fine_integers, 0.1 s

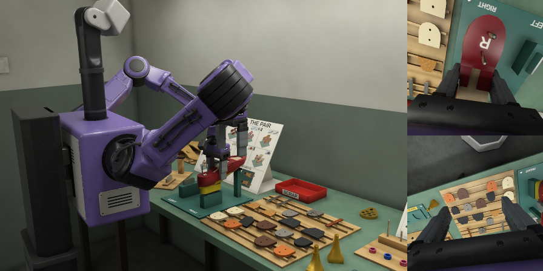R 389 -168 303, 0 0 -100, 0 100 0, 94. L 515 108 121, 0 0 -100, -21 98 0, 53. Base. Camera -272 -1126 621, 50 84 -23, 86 -52 -3
38946,-16828,30345,-21,31413,-6,9400,51487,10803,12107,-3282,31215,57,5292,0,0,0

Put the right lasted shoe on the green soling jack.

38878,-16827,30371,-20,31401,-11,9400,51363,10746,10766,-3279,31189,52,4301,0,0,0
